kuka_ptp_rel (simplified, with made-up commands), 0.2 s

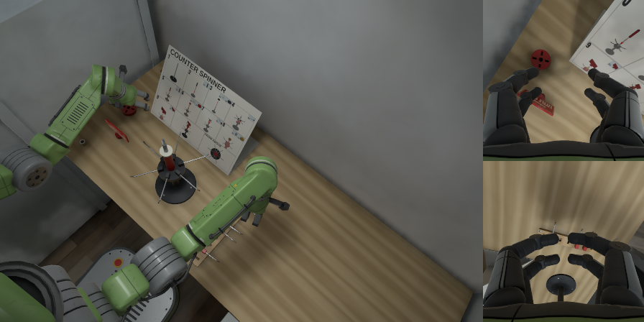R joints 15 -1 57 49 129 130 -73, 529 -339 988, 1 -8 -100, -98 -17 0, 11, tips 18 -14 131, 18 14 131, -18 14 130, -18 -14 130. L joints 2 3 40 61 143 99 -96, 626 241 963, 36 13 -93, 44 -90 5, 75, tips 18 46 147, 18 -46 147, -18 -46 147, -18 46 147. Torso joints 840. Base. Camera 224 -389 1938, 40 17 -90, 54 -84 8

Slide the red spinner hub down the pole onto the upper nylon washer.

R: GRIP(11.0)
L: PTP_REL {A1 2.82, A2 3.14, A3 -5.78, A4 -3.11, A5 1.96, A6 -10.05, A7 4.62}
L: GRIP(75.9)
